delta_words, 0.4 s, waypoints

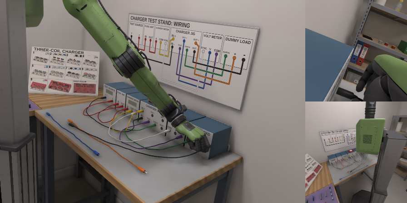R 245 499 947, 37 93 -4, 60 -27 -75, 6, tips 18 31 106, 18 63 108, 6 43 74, -10 40 66. Base. Camera 536, 3 31 95, 99 -11 0

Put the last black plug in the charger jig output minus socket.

R left 36 up 33 away 10 tipnear 2 ccw 6 tipright 2 open 1t500500500i500500500m500500500r500501499
